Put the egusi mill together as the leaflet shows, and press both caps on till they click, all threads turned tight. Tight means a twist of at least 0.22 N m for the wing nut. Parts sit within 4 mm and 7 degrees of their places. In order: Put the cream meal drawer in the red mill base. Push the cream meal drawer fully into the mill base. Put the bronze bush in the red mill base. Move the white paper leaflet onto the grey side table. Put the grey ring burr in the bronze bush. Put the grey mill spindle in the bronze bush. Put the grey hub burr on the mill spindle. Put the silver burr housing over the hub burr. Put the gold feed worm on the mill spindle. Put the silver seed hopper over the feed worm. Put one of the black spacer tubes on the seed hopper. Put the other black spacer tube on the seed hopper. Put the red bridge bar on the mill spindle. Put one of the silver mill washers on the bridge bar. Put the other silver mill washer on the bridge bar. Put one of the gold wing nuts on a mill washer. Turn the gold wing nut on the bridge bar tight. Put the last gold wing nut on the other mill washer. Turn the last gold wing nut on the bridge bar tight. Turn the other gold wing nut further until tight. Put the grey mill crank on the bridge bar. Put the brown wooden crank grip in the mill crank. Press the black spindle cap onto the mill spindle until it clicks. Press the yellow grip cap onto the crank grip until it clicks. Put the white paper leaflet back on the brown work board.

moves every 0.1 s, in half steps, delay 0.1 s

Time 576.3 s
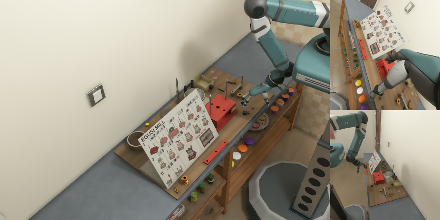C546 R584792531500600499400500509096t515488623i524605624m506606625e572662536

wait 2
Ri501500500
Ri502500500m501500500
Rm502500500
Rm502500500
hold
Ri501500500
hold
Rt500501500i500499500m500499500
R488498507500502500500t500511501i500485501m500488500
R467496520500506500500t500512501i500485501
R452494530500510500500t500515501i500487500m500488500
R446492535500510500500t500513500i500489500m500488500
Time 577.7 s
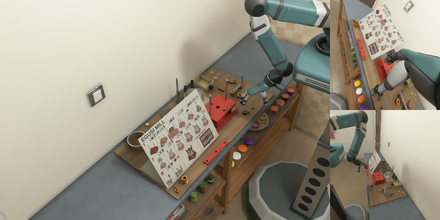C546 R580792534500600499401500512080t515498624i524591625m506596625e573658539

R438484544500512500500t500512500i500488500m500488500
R429474556500514500500t500512500i500488500m500488500
R429466562500516500500t500510500i500495500m500488500
R435462562500514500500t500503500i500496500m500495500
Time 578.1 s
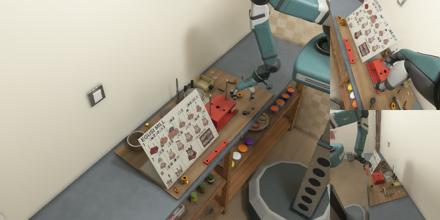C546 R566788544500600499402500521052t515513624i524578625m506582625e579647546

R453462552500512500500t500502500m500495500
R474464537501508502500t500499500i500499500m500499500
R490472545501510502500t500510498i500495499m500494498
R500486565500516500500t500501500i500499500m500499500
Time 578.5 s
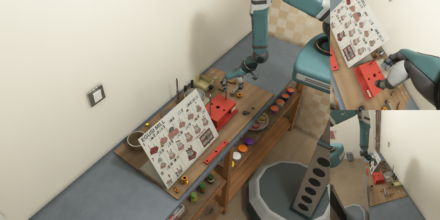C546 R557780553500600499404500529045t515516624i524576625m506576625e585639551

R507496593500524500500t501512498i500494499m500494498
R509500617500530500500t500498501i500502501m500502501
R512500630500532500500
R513500635502532499500
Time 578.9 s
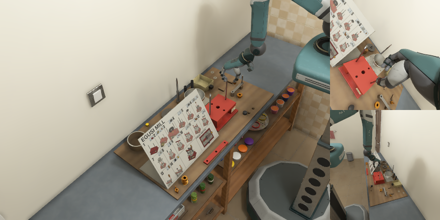C546 R558779574500600499411500546035t516523624i524573625m506573625e591639564

R507510634502528499500i500501500
R499524633503524500500
R485550616503518500500
R470578592500512500500
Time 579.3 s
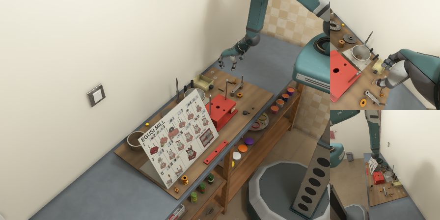C546 R558783601500600500422500563041t515519625i524575626m506575625e595645577

R458600571
R451610556
R450608546
R454598538
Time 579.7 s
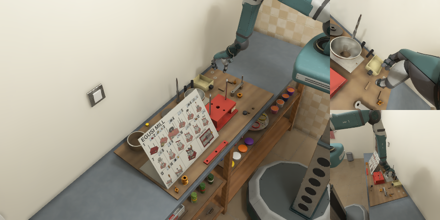C546 R548806616501600499425501566041t515519625i524575626m506575625e590668584

R462580529
R473558520
R485534510
R494514502
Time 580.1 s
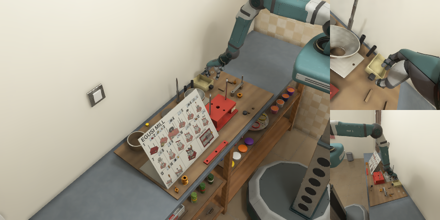C546 R542818621501600499425501566041t515519625i524575626m506575625e589683585

hold
R500500500
hold
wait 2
R518498516500504500500
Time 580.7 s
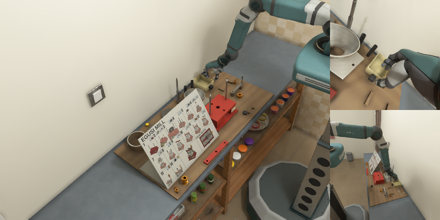C546 R541819621500600500425500566041t515519625i524575626m506575625e589684585

R541496536500510500500
R563492557501516502500
R579490570501520502500
R592488577500524500500
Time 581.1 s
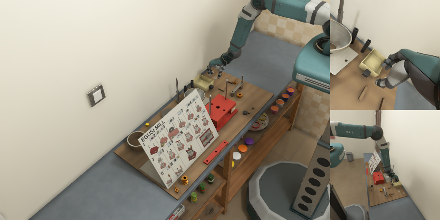C546 R551818630500600500430500572041t515519625i524575626m506575625e595682592

R599486582500526500500
R603488581500526500500
R606488578500526500500
R609488576500526500500
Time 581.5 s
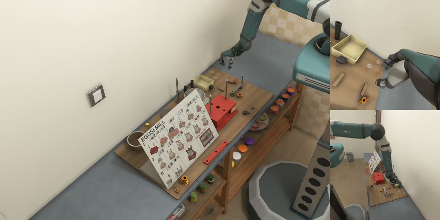C546 R571816646499600500445500584041t515519625i524575626m506575625e608679602

R612488573502526499500
R616488568502524499500
R616488565499524498500
R616488562499526498500
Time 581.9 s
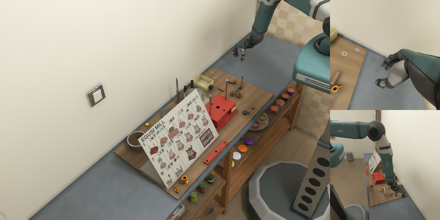C546 R594813661500600500462499592041t515519625i524575626m506575625e622677609

R619488559500526500500
R621488555502524499500
R623486554502524499500
R623486551500524500500
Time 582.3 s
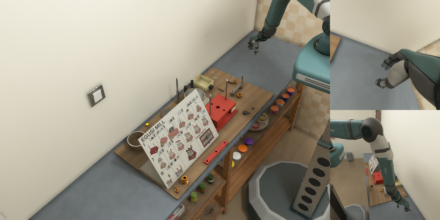C546 R622810674500600500482500598041t515519625i524575626m506575625e637676613

R624488546500524500500
R614490538502522499500
R601492531502518499500
R577492524500514500500
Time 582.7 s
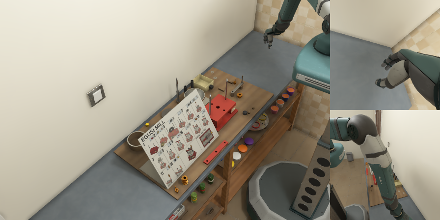C546 R643808682500600500496500600041t515519625i524575626m506575625e651677614

R554494515500510500500
R530498509
hold
hold
